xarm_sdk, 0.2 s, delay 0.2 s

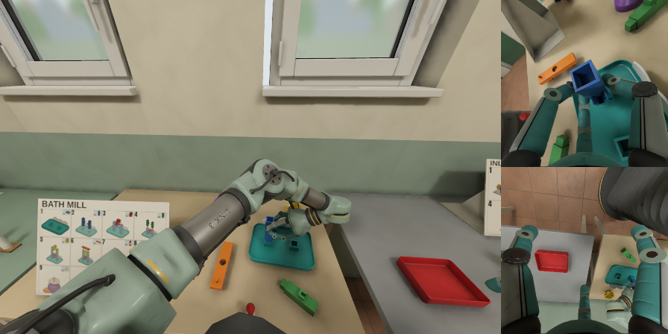R 348 -291 305, 0 0 -100, 0 100 0, 142, tips 0 -82 147, 71 41 147, -71 41 147. L 505 172 103, -26 78 -57, 95 31 -3, 17, tips 0 37 146, 6 -3 146, -5 -3 146. Base. Head 28 30. Camera 106 40 609, 76 41 -50, 47 -88 0
right.set_servo_cartesian([347.8, -290.5, 304.7, 179.9, -0.1, 180.0])
right.set_gripper_position(850)
right.move_thumb(0.0, -81.8, 146.7)
right.move_index(70.7, 40.8, 146.7)
right.move_middle(-70.7, 40.8, 146.7)
left.set_servo_cartesian([505.4, 172.2, 103.0, -177.4, -55.1, 105.7])
left.set_gripper_position(100)
left.move_thumb(0.0, 37.1, 146.1)
left.move_index(5.6, -3.2, 145.6)
left.move_middle(-4.7, -3.0, 145.9)
base.move(0.0, 0.0, 0.0)
head.move(28.0, 29.7)

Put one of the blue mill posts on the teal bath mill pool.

right.set_servo_cartesian([347.9, -290.1, 304.8, 180.0, 0.0, 180.0])
left.set_servo_cartesian([505.8, 173.1, 99.5, -177.6, -55.1, 105.7])
left.set_gripper_position(137)
left.move_thumb(0.0, 16.1, 138.8)
left.move_index(-17.5, 9.8, 126.8)
left.move_middle(19.3, 11.4, 126.0)
base.move(-0.1, 0.0, 0.0)
head.move(27.9, 29.7)
